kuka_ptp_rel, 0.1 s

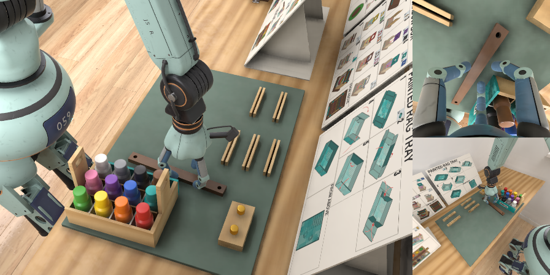R joints 13 33 115 5 24 82, 410 -100 42, 0 0 -100, -17 -98 0, 44, tips 0 -30 147, 26 15 147, -26 15 147. Torso joints 270. Base. Camera 601 -722 821, -17 68 -72, 97 26 2

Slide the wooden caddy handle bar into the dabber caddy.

PTP_REL {A1 -0.03, A2 0.80, A3 -0.05, A4 0.16, A5 -0.75, A6 -0.15}
GRIP(43.5)
SET_index({index_x -1.1, index_y -0.1, index_z 0.1})
SET_middle({middle_x 1.3, middle_y -0.5, middle_z 0.1})
